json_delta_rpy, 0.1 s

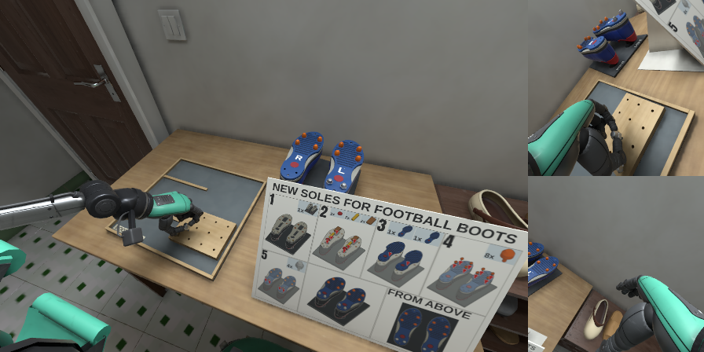R 480 -335 551, 0 0 -100, 100 0 0, 96, tips 15 -12 123, 21 106 124, 4 106 125, -13 107 122, -28 104 102. L 328 342 72, 0 0 -100, -86 51 0, 4, tips 18 -33 106, 19 -59 108, 7 -44 64, -10 -41 57, -22 -41 52. Base. Head 20 39. Camera 127 29 554, 66 27 -71, 34 -94 -4

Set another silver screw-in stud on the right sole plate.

{"left": {"position": {"x": 13.8, "y": -7.6, "z": 8.7}, "rotation": {"roll": 0.0, "pitch": 0.0, "yaw": 3.6}, "grip": 0.00}}
